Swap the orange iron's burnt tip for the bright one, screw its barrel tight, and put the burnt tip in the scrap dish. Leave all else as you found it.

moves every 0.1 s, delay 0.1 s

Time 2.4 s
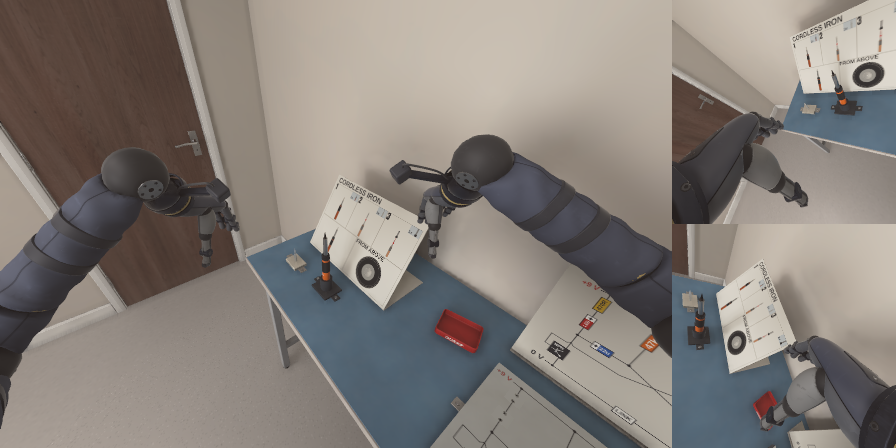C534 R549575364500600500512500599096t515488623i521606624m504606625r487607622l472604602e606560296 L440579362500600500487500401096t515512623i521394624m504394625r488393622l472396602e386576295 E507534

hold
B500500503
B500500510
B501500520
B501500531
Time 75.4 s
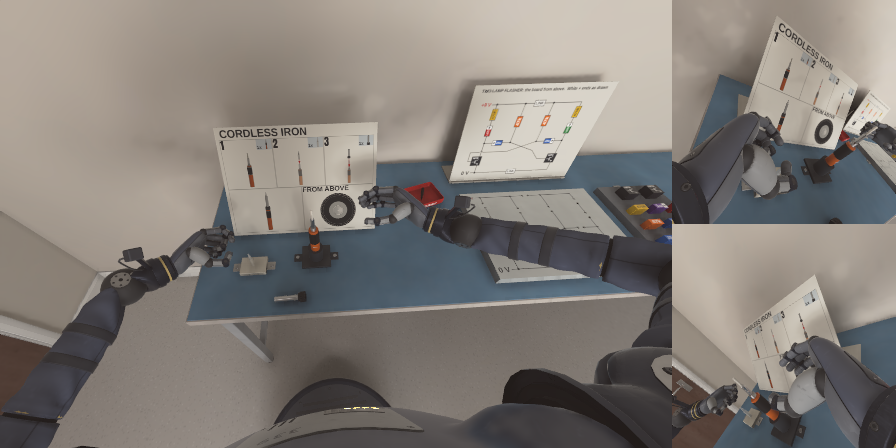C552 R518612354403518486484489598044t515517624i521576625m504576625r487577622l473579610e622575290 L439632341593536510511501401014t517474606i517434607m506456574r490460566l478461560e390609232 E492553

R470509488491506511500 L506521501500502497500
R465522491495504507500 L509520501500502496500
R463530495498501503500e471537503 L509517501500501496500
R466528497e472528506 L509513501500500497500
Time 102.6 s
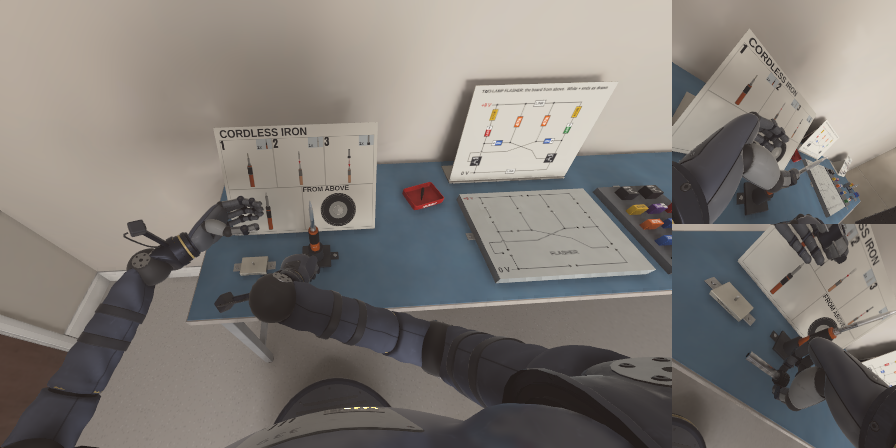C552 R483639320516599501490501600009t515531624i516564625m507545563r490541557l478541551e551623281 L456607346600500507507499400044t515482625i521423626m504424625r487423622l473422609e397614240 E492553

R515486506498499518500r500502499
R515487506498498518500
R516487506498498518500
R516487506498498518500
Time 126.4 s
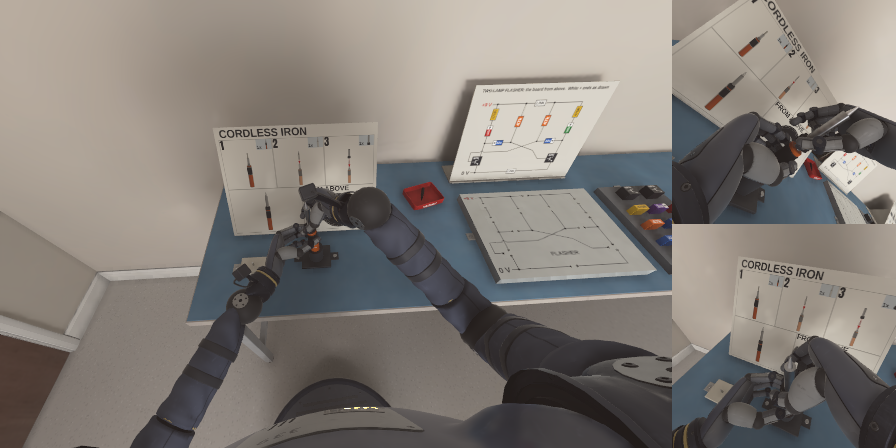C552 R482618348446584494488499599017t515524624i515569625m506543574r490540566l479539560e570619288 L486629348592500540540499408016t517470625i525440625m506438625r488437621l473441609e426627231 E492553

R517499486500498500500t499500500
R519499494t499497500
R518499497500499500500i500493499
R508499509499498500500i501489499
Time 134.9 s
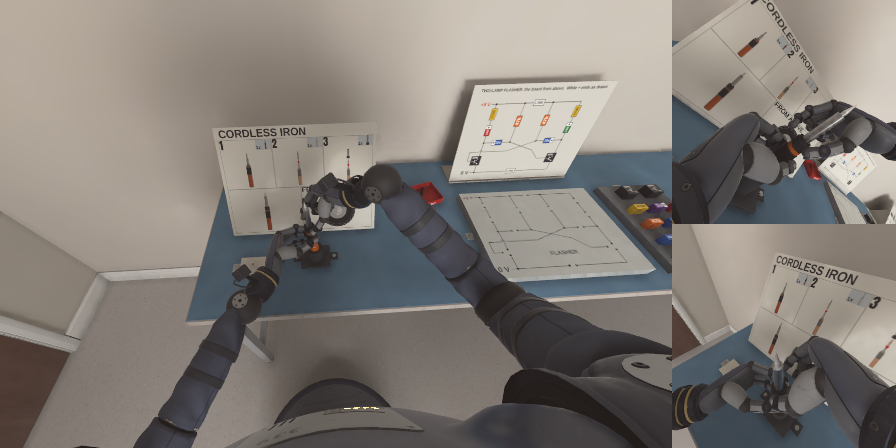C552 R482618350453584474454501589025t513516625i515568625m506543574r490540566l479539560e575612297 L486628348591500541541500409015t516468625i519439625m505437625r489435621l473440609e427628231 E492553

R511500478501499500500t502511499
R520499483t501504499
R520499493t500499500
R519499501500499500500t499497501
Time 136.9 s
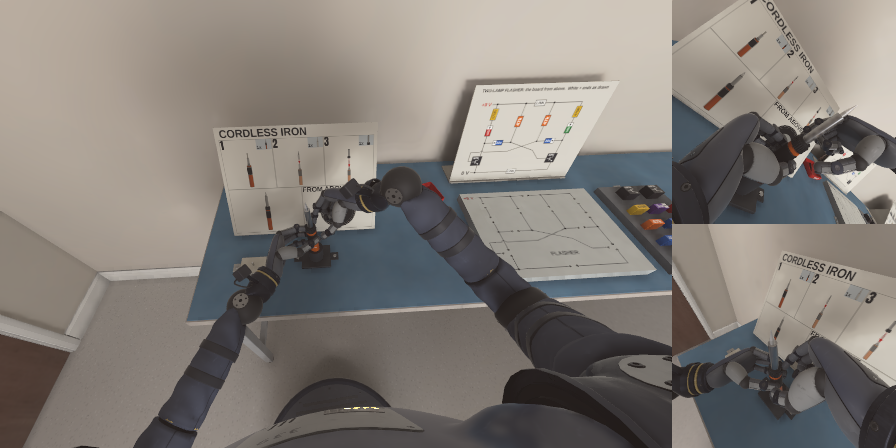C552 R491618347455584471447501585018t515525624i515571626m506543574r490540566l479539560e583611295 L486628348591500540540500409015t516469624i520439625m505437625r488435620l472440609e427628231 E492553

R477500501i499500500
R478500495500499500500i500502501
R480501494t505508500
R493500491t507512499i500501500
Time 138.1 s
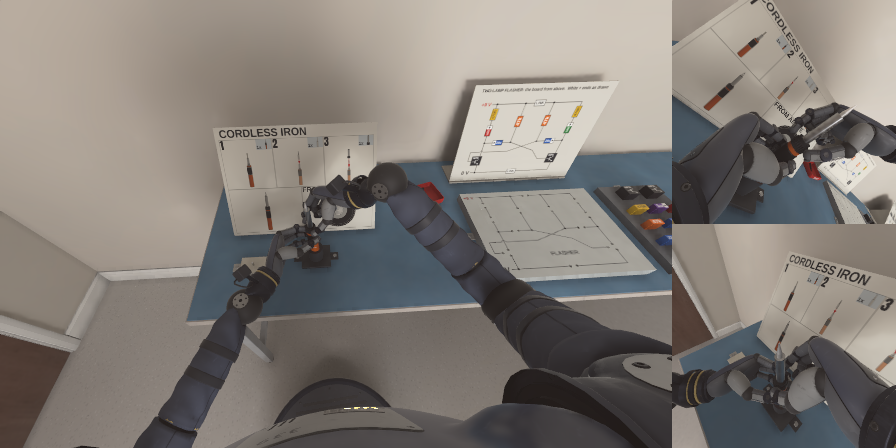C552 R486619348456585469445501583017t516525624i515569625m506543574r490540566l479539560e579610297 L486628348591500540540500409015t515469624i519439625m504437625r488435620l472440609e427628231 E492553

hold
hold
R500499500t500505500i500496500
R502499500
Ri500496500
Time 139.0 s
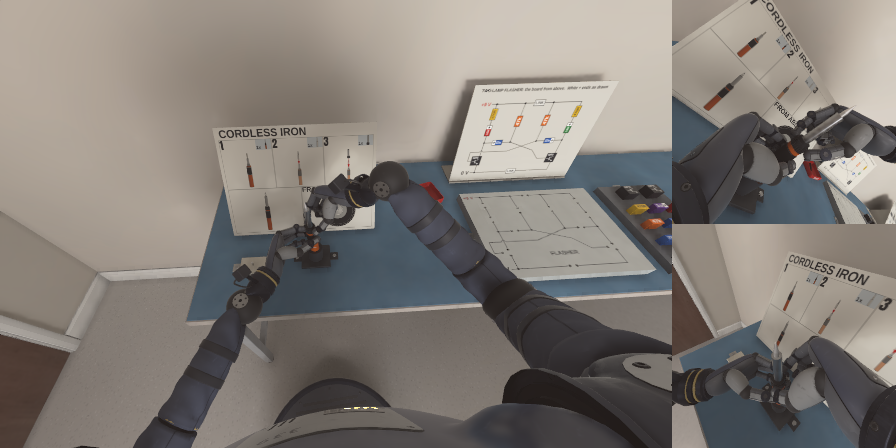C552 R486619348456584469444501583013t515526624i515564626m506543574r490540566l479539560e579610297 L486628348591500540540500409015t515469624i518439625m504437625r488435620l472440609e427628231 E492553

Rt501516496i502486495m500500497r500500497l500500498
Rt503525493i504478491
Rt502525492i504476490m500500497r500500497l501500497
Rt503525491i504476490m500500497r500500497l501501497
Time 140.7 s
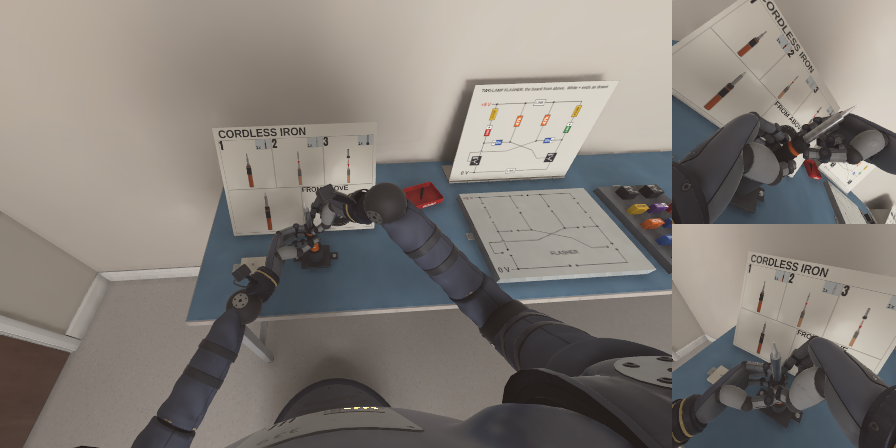C552 R487619348448584489479500598007t512531623i516561625m507545563r490542557l478541551e576616289 L486629348591500540540500409015t516469624i523439625m504438625r488435620l473440609e426627231 E492553

R497500497501518500500 Li497520491
R497500497501518500500
R497500496501518500500t510523492r500501500
R497501497501518500500e483507491
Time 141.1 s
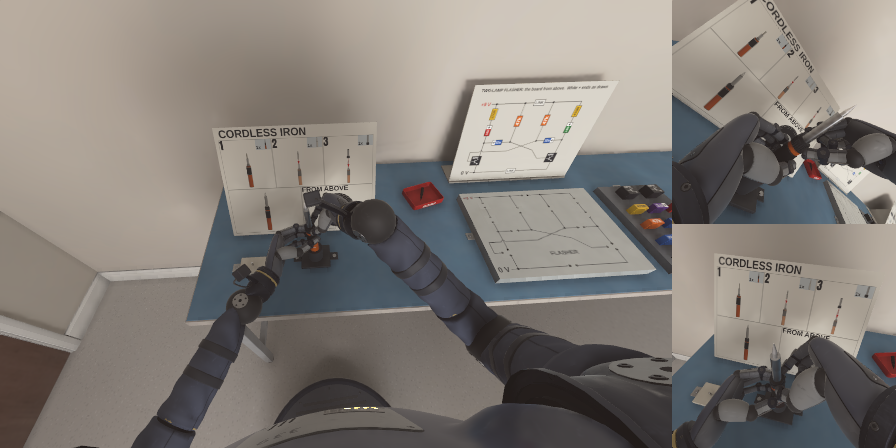C552 R487618348446584506509499600007t510531623i516561625m506545563r490542556l478541551e568622282 L486628348591500540540500409015t516468624i522439625m504437625r488435620l473440609e426628231 E492553

R497501497501518500500e486503497
R497500497501517500500e489500502
R496500498501511500500
Rt512522493
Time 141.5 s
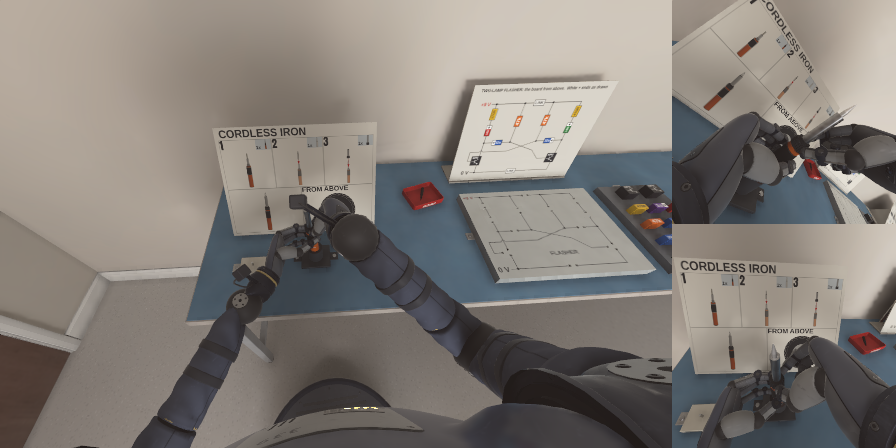C552 R487619347449584520533498594006t510532623i516561625m506545563r490543556l478541551e564623282 L486629348591500540540500409015t515468624i522439625m504437625r488435620l473440609e426628231 E492553

hold
Rt511522492i504481492
R498500500500500500500
hold
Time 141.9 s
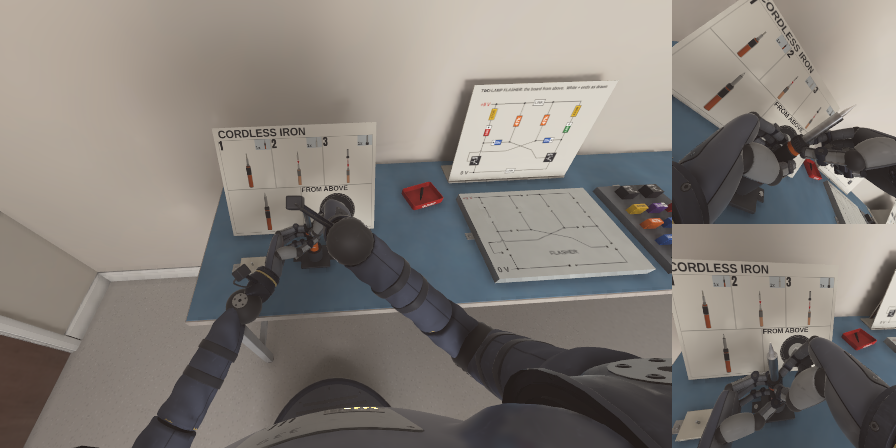C552 R488619347450584521535497594005t513532623i517559624m507545563r490543556l478541551e563623282 L486629348591501541541500409015t515468624i522439625m504437625r488435620l472440609e426628231 E492553

R495499500
Ri500481491
Rt507518494i499482492
R492499500501499501500t503508498i499493498
R490499500501499502500t500499500i500501500e503498505
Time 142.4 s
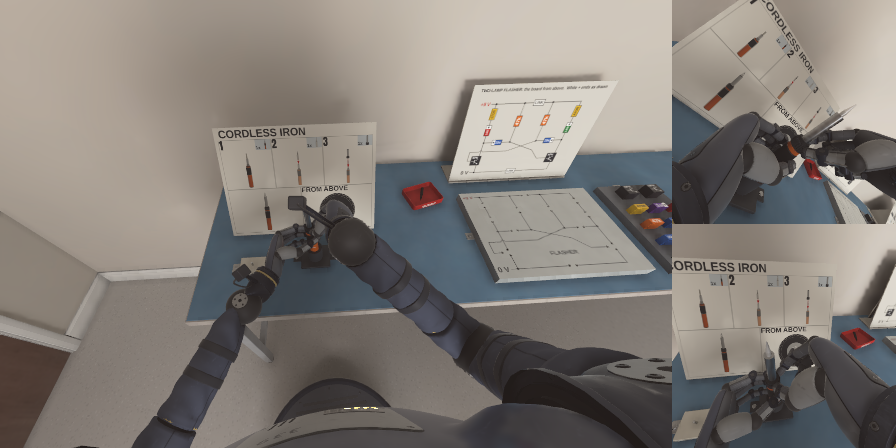C552 R488619347450584521535498594003t515533623i518557624m507545563r490543556l478541551e564623281 L486629348591501541541500409015t515468624i522439625m504437625r488435620l472440609e426628231 E492553

Rt501498500i502503501e504497506
Rt502497500i501503500 Lt502472489i498521490m501508496r500502500
R492500500500499499500t503496500i501503500
R494500500500499498500t505494501i500506500m500499504r500498503l500499501
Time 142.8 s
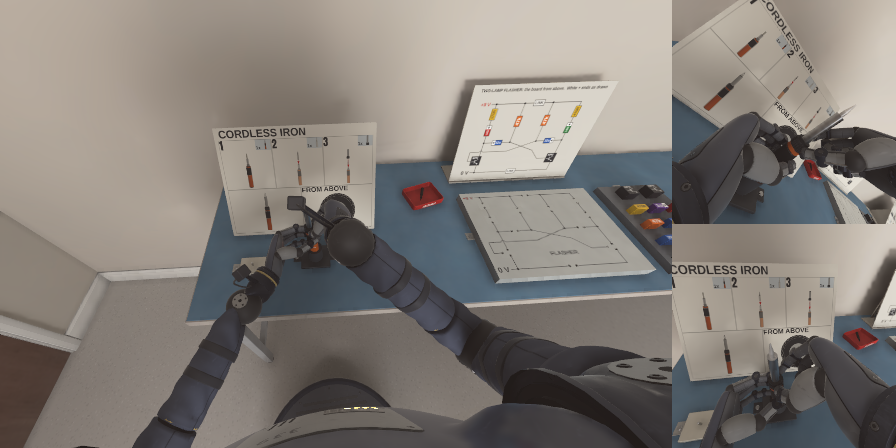C552 R487619347449583521535497594011t512527623i519563625m507545563r490543556l478541551e565622283 L486628348591500540540500409015t515468624i519439625m505438625r488435621l472440609e427628231 E492553

R497500500499497499500t505494501i498508500m500500506r500497504l501498505
R499500499499495499500t503495501i497507500m500500506r500498507l500499504
R500500500500492499500t500498500i497503500m500500506l500499503
R500500501500488500500t499500500i498501500m500499505r500500504l500500502
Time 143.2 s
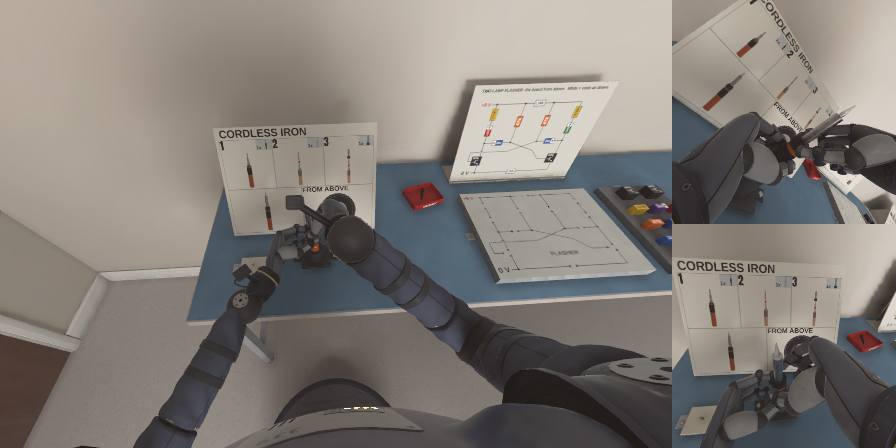C552 R487619347449584517528498596021t517522624i517571625m506544570r490540563l478540556e567621284 L486628348591500540540501409015t514468624i518439625m505438625r488435621l472440609e427628231 E492553

R499500501499485500500i498500500m500499504
R499499501499484500500r500500502l501500502 L496501498
R499499501500483500500r500500502
R498500501500483500500l500500502
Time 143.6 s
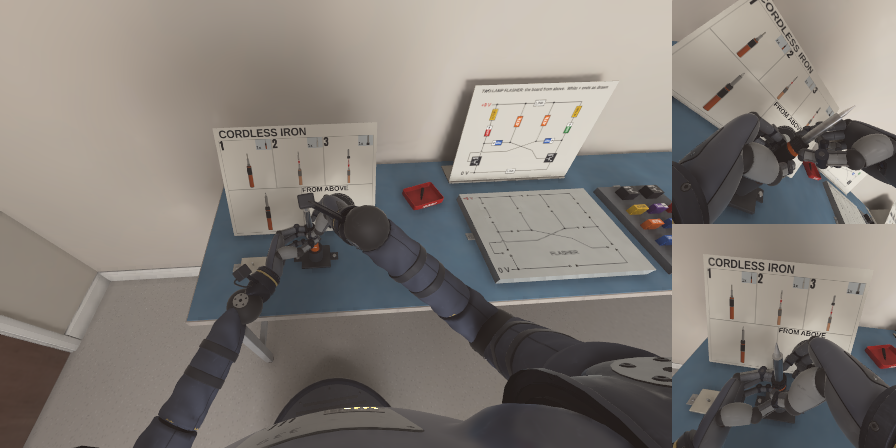C552 R487619347446584505507499600020t516522624i515571625m507543574r490540565l478539557e572619286 L486628348591500540540500409015t514468624i518439625m505438625r488435621l472440609e427628231 E492553

R498500501499483500500l500500502
R499499501499483500500
R499499501499483500500
R499500501499483499500 Lm500507497r500503499l501502499
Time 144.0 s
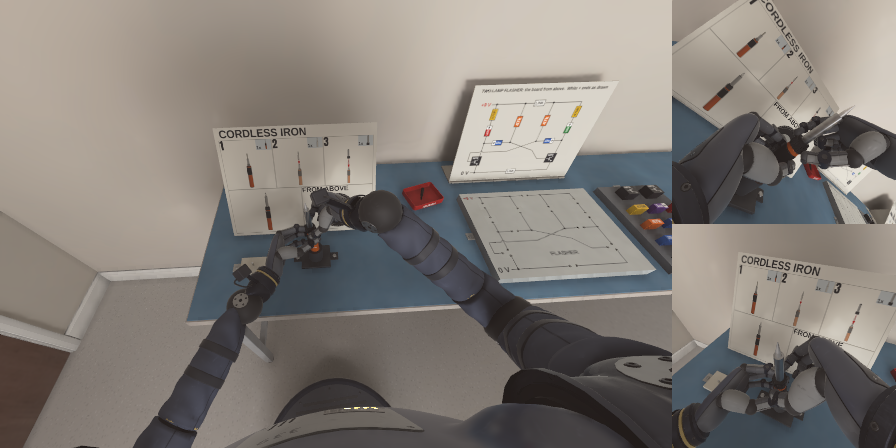C552 R486619347447584490482500598019t515522624i515571625m507543574r490540566l478539559e579615291 L486628348591500540540501409015t514468624i518439625m505438625r488435621l472440609e427628231 E492553

R498499501500484500500
R498499501500484500500
R498499500499484500500
R499499501499485500500
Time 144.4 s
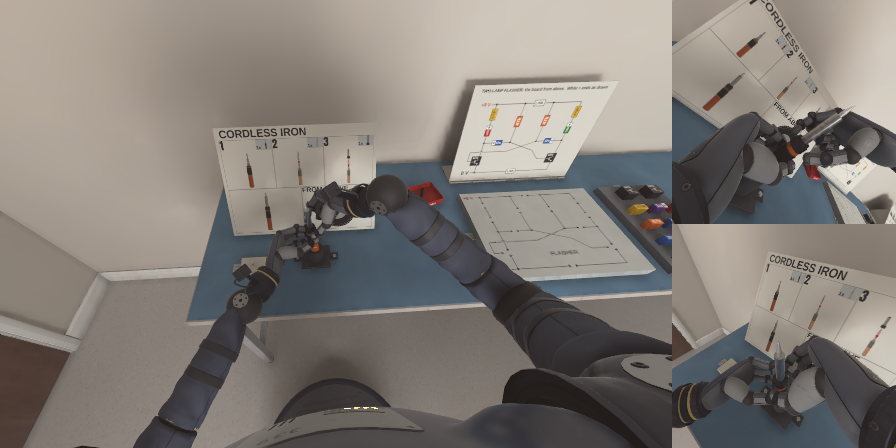C552 R486619348452584477458500591019t515522624i515571625m507543574r490540566l478539560e583610296 L486628348591500540540501409015t514468624i518439625m504438625r487435621l471440609e427628231 E492553

R499500501499489500500
R499500500500494500500
R498499499500497500500
R499499499500498500500
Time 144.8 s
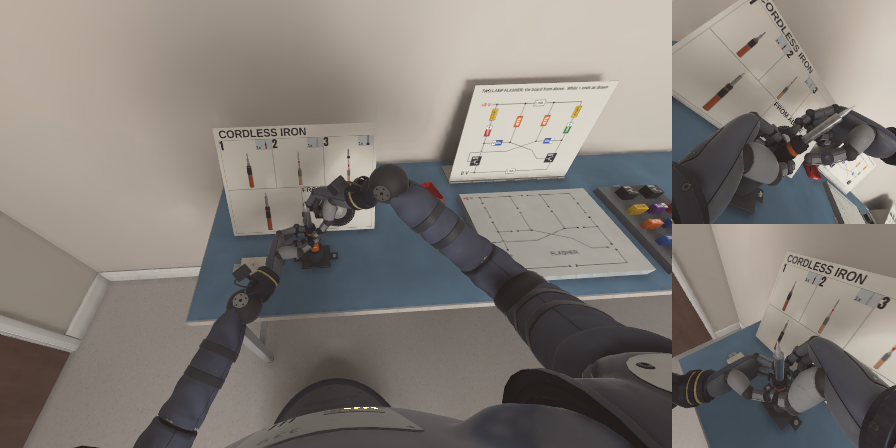C552 R486619348456584469445501583019t515522624i515571625m507543574r490540566l478539560e583607300 L486628348591500540540500409015t514468624i518439625m504438625r487435621l471440609e427628231 E492553

hold
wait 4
R499500500t500504500i500496500
R499500501
R499500501t500504500
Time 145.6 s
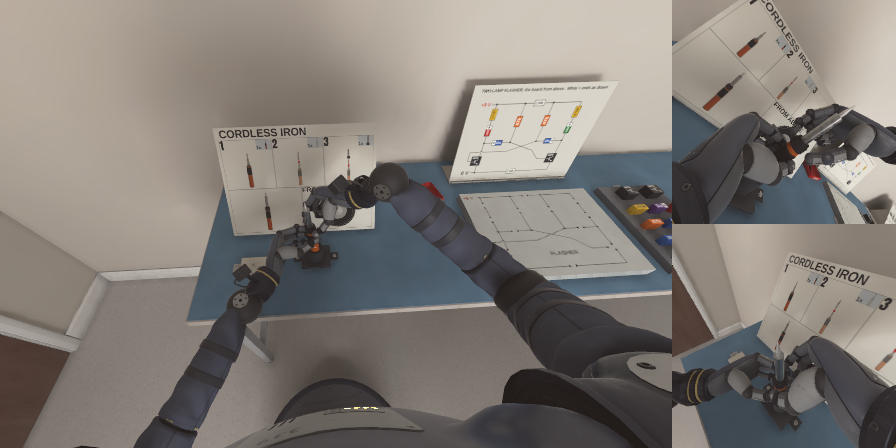C552 R486619348456584469444501583019t515523624i515570625m507543574r490540566l478539560e583606300 L486628348591500540540500409015t514468624i518439625m504438625r487435621l471440609e427628231 E492553

Rt500504500i500496500
hold
Rt500499500i500496500
Rt499498500i500496500
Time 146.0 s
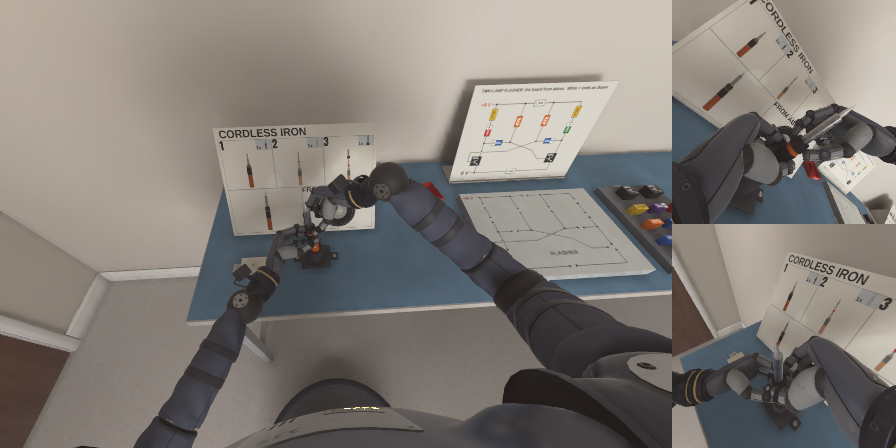C552 R486619348456584469444501583012t516527624i515565625m507543574r490540566l478539560e583606300 L486628348591500540540500409015t514468624i518439625m504438625r487435621l471440609e427628231 E492553

Ri500496500
Rt500501500i499500500 Lt505472489i502521491
Rt501511498i501492498m500500499r500500499l501500499
Rt502520495i503483494m500500497r500500497l501500497
Rt502526491i504477490 Li499520492l502502500
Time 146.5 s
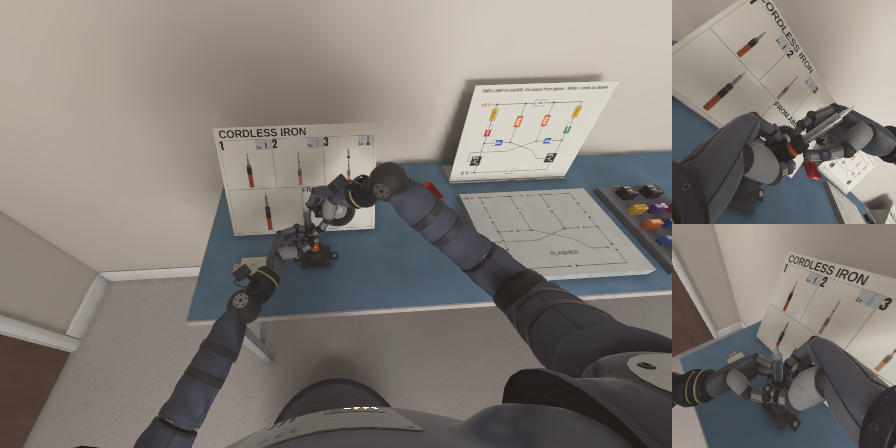C552 R486619348456584469444501583011t515527624i515562625m507543573r490540566l479539559e583606300 L486629348591500540540500409015t515468624i521439625m505438625r488435621l472440609e427628231 E492553

Rm500500497r500500497
Rt502525491i504476490m500500497r500500497l501500498
Ri504477491m500500497l501500498 L496500498
R499499499500501499500m500500497r500500497l500500498
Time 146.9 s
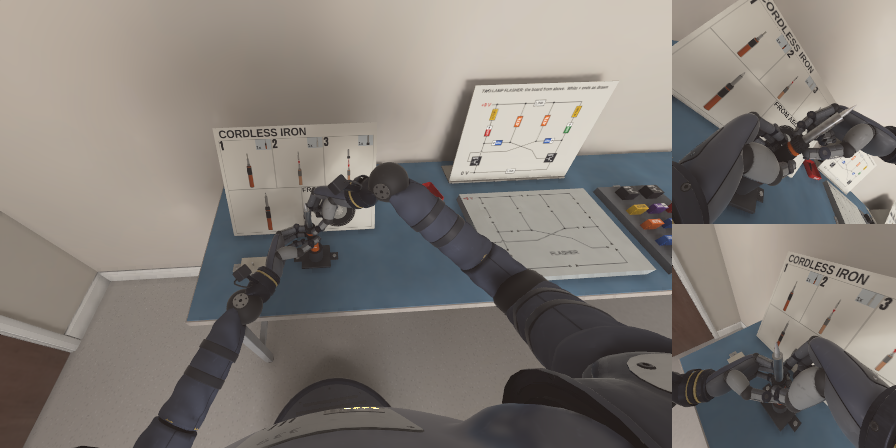C552 R486619348456584469444501583009t515529624i517562625m507543570r490540562l479539556e583606300 L486629348591500540540500409015t516468624i521439625m505438625r488435621l473440609e427628231 E492553

R498498498501507500500i497476489m500500497r500500497l500500498
R501500498501514500500
R502501498501517500500t506525491i504477490m500500497r500501497l500501498
R501501498501518500500e499509490
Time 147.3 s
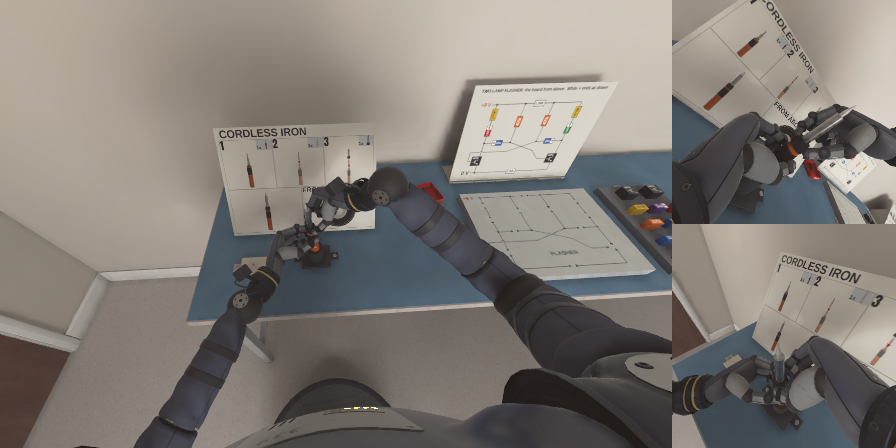C552 R486619348453584474453501588008t512529624i515562625m507543566r490540559l479540554e584608298 L487629348592500540540500408015t516468624i521439625m505437625r487435621l473440609e427628231 E492553

R501501498501518500500t508524492m500501498l500501498
R501501498501518499500
R501501498501519499500t509524492i504477491m500501499r500501499l500501499
R500501498501519500500
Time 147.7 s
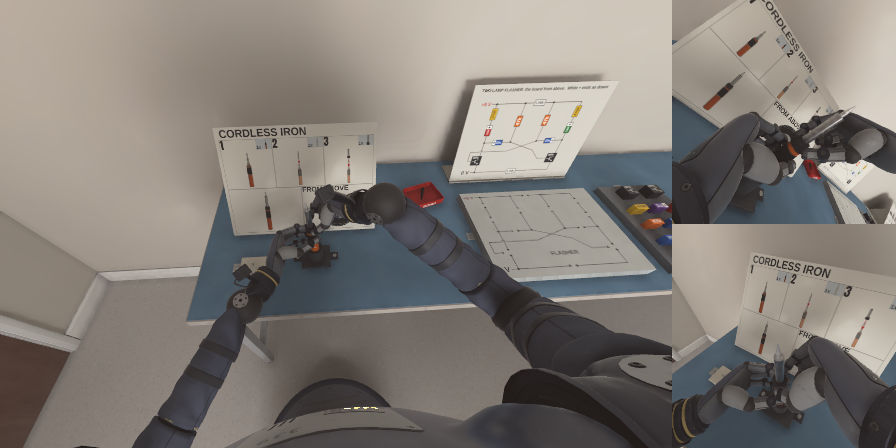C552 R486619348448584488478500597008t511529623i516562625m507544564r490541557l478541552e582612294 L486628348592500540540500408015t515468624i521439625m505437625r487435621l473439609e427628231 E492553

R500501498501518500500t511524492m500501499
R498501496501518500500i504477490r499502499
R496500496501518500500
R495500496501518500500
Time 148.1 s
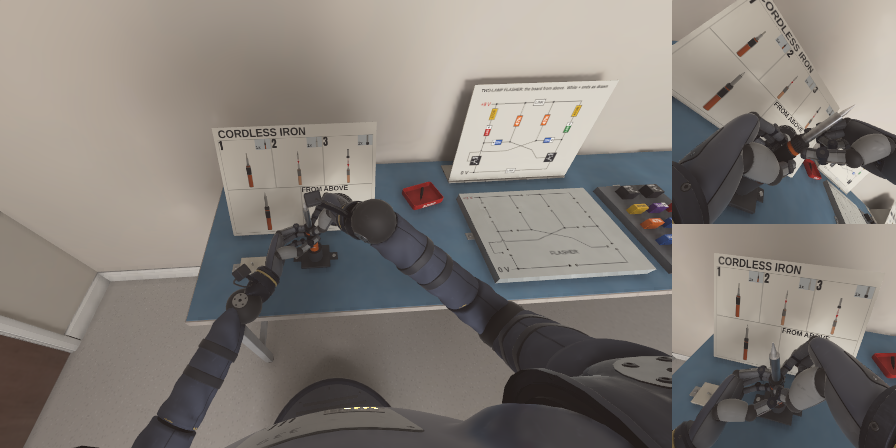C552 R487619348447584504505498600007t513530623i516560625m507545563r490542556l478542551e575617288 L486628348591500540540500409014t516468624i521439625m505437625r487435621l473439609e426628231 E492553

R495500496501518500500
R495500496501517500500
R495500497501510500500t512523492
hold
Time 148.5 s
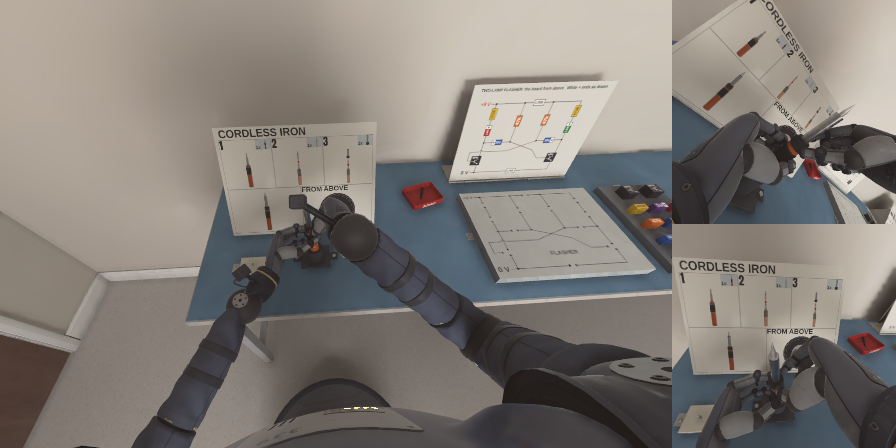C552 R488619347450584520533497594005t512532623i516559624m507545563r490543556l478542551e565622284 L486628348591500540540500409014t516468624i521439625m505437625r487435621l473439609e426628231 E492553

R493500500500500500500i504481492
hold
R497500499500500500500
Rt503521492i500480491
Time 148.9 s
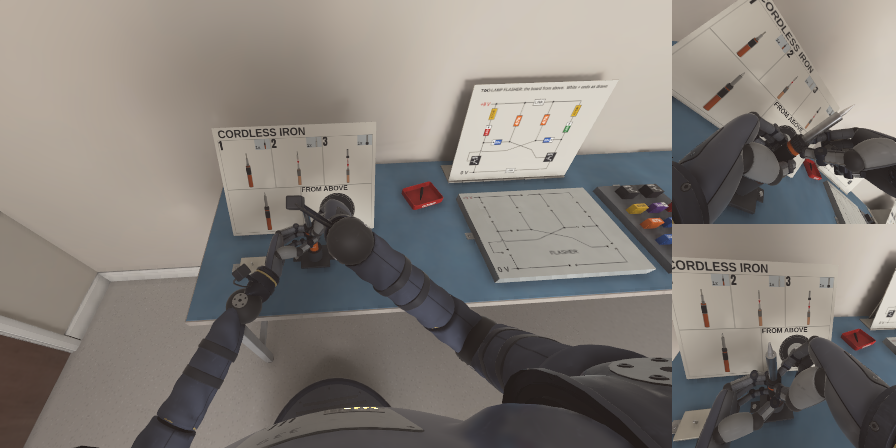C552 R488619347451584521535497594004t514532623i520558624m507545563r490543556l478542551e565622284 L486628348591501541541500409014t516468624i521439625m505437625r487435621l473439609e426628231 E492553

hold
R493498500t502521492i498479491
hold
hold
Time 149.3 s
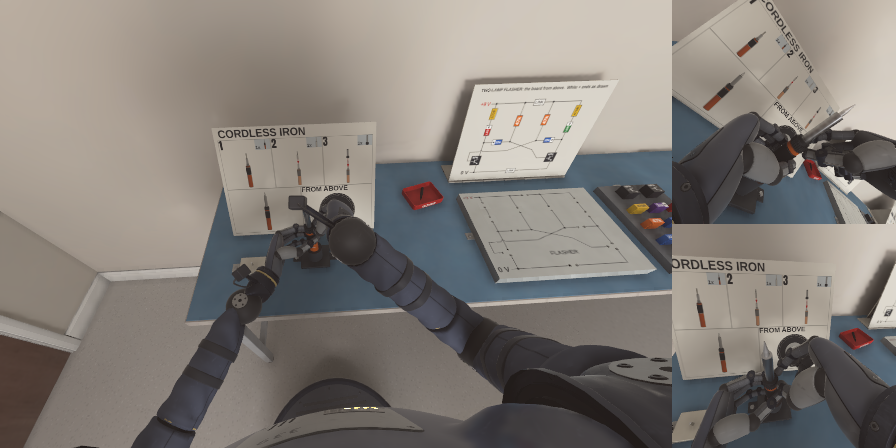C552 R489619347451585521535498593000t511538621i522555624m507545563r490543556l478542551e565622283 L486628348591501541541500409014t516468624i521439625m505437625r487435621l473439609e426628231 E492553

hold
hold
R491499498t505510497i502490496 L497500499t502482494i500513495m500505498r500502500l500501500
R489499499t501502499i500498499 L499500500500500500500t500496499i500503499m500501500r500501500
R489499499t500499500i500501500 Lt500501500i500499500m500499500r500499500l500499500
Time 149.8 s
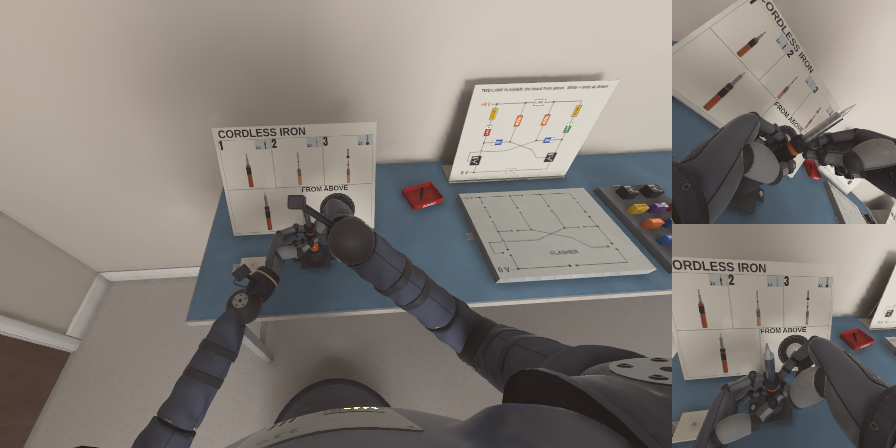C552 R489619347451585521535497593000t510539621i517553623m507545563r490543556l478542551e565622283 L486628348591500541541500409014t516468624i521439625m505437625r487435621l473439609e426628231 E492553

Rt501497500i500501499 Lt500502500i499497500m500497500r500497500l500497500
Rt502495501i500502500 L500500500t500503500i500497500m500496500r500496500l500497500
R493500498500498501500t504492502i500503500m500500501r500499501l500500501 Lt500505500i500495500m500494500r500494500l500493500
R499499496t507479503i499516501m500498504r500498504l501498503 Lt500513500i500487500m500487500r500487500l500484500
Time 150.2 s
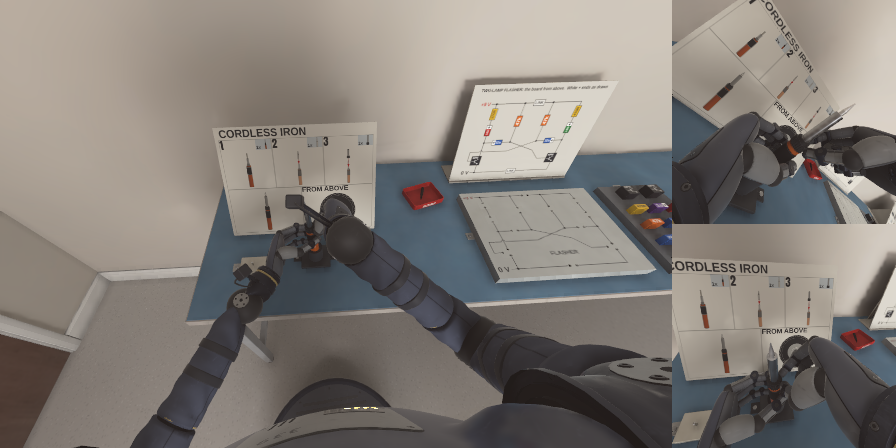C552 R488619348451584521535497594000t506539620i516558624m507545563r490543556l478542551e565622284 L487628348591501540540501409021t516471624i521436625m505434625r487432621l472436609e426627232 E492553

R507497494t509466503i499529501m500499508r500499503l501498505 L497499499t500520500i500480500m500482500r500481501l498477500
R521493492t507468502i500535500m500499504r500499506l500499503 L494498497t499521500i500479500m500481500r500483501l500480500
R532488489500500500500t502482501i500519500m499500506l500500502 L490495495r500488500l501489499
R534478488t500495500i500505500m499500505r500500502l500500502e525495499 L483490492r500496499
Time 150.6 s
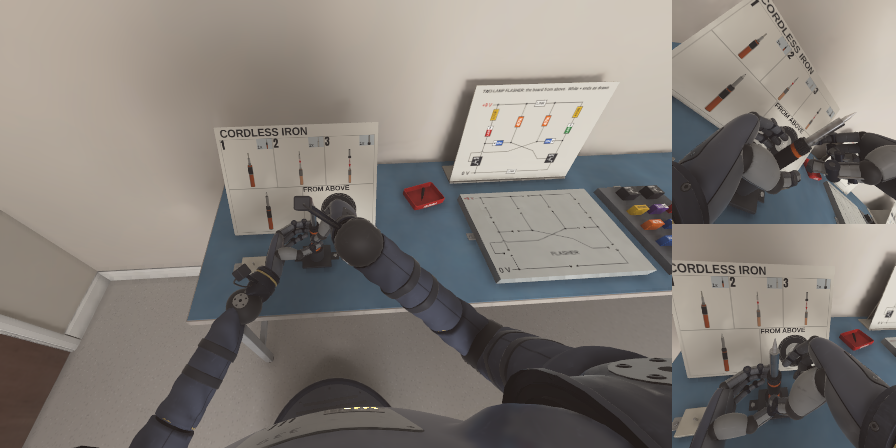C552 R493617345450584521534497594040t515509624i515585625m507544569r490541560l478540555e570622282 L486628348591500541541500409057t515489625i521417626m505417625r487414622l471414610e426627231 E492553

R531471489t499501500i500496500r500500502 L475484489l501497499
R527469490r500500502 L470478487e441476501
R523471491i500499500l501500502 L469472487e431465508
R517477494r500500502 L472472489e442464506
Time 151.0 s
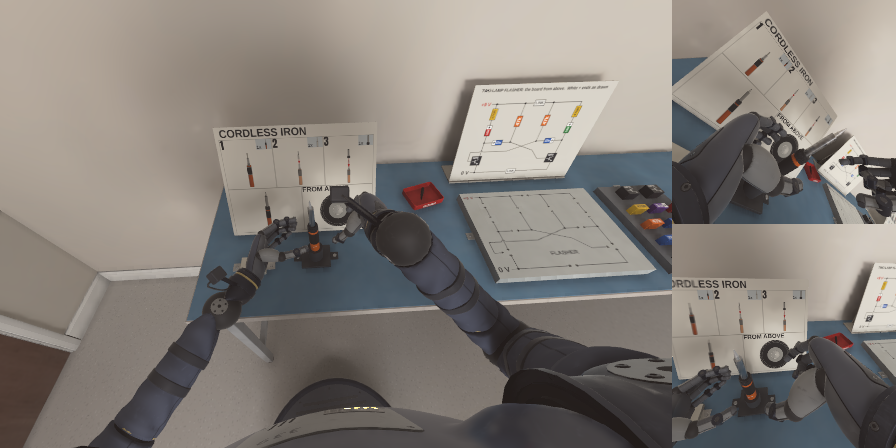C552 R508604340450584521534497594048t515504624i515589625m506544574r490541564l478540557e580619284 L474620343591501541541501409070t515496625i521411626m505411625r487410621l473408608e400616231 E492553

R511485496 L477475490
R506493498r500499501l500500501 L484481492
Rr500499501 L489487495
Rl500499501 L494494498
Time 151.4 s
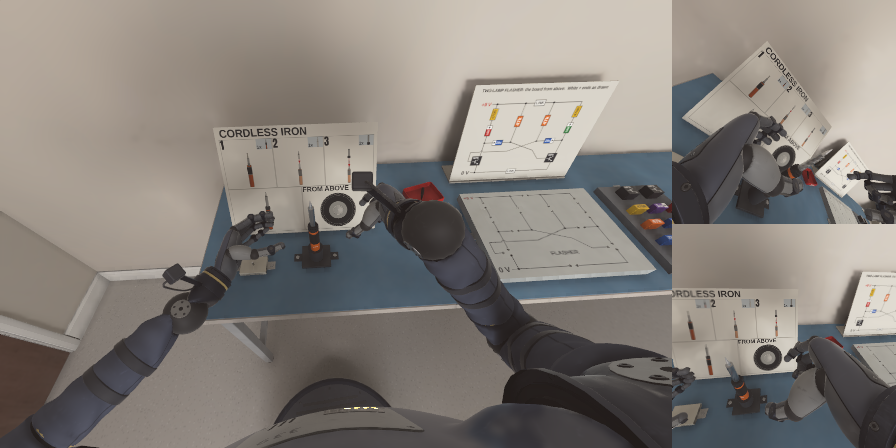C552 R512599338450584521534497594048t515504624i515590625m506544574r490541565l479540559e580617285 L465611339591501541541500409070t515496625i521411626m505411625r487410621l473408608e388607231 E492553

R499500500 L498498499
hold
hold
hold
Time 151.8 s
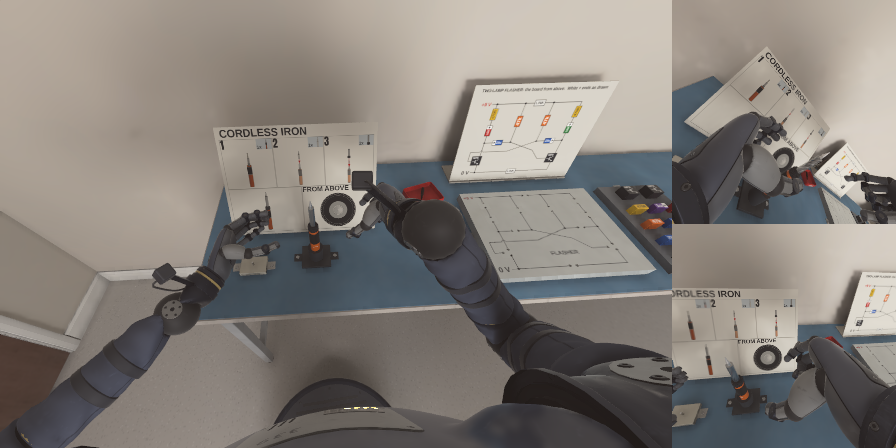C552 R512599338450584521534497594048t515504624i515590625m506544574r490540566l478539560e580617285 L464609338591500540540500409070t515496625i521411626m505411625r487410621l473408608e387606230 E492553

hold
R501500501 L500500501
hold
hold
hold
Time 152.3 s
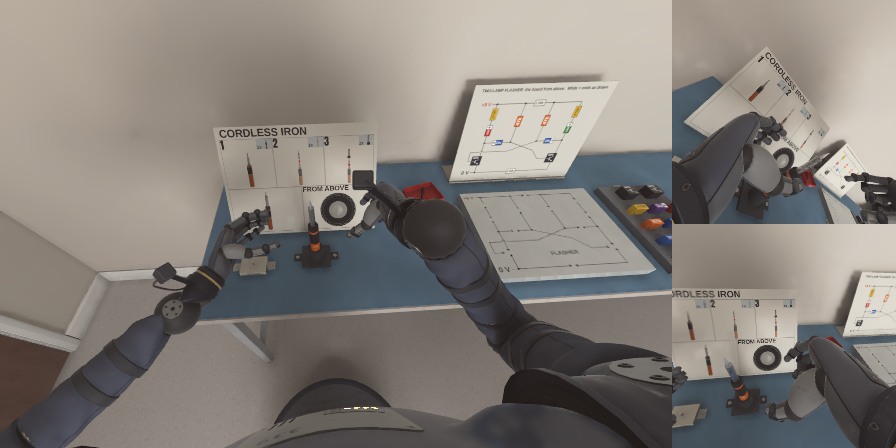C552 R512599339450584521534497594048t515504624i515590625m506544574r490540566l478539560e580617285 L464609338591500541541500409070t515496625i521411626m505411625r487410621l473408608e387606230 E492553

R500500500 L499500500
hold
hold
hold
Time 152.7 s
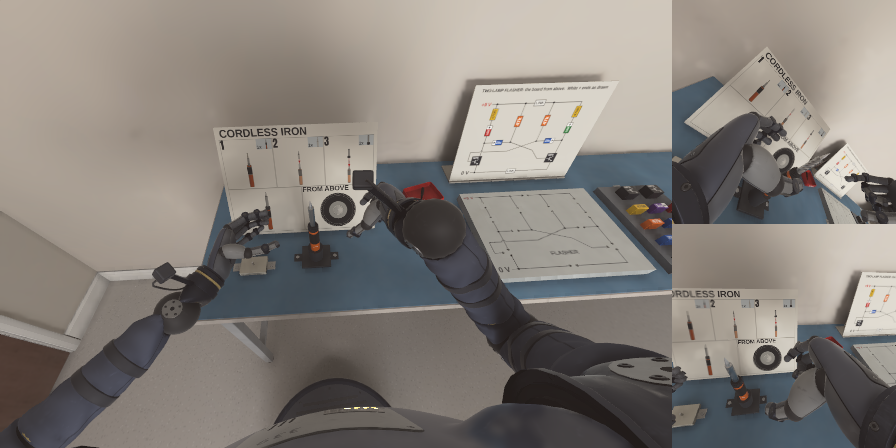C552 R512599339450584521534497594048t515504624i515590625m506544574r490540566l478539560e581617285 L464609338591500541541500409070t515496625i521411626m505411625r487410621l473408608e387606230 E492553

hold
hold
hold
hold
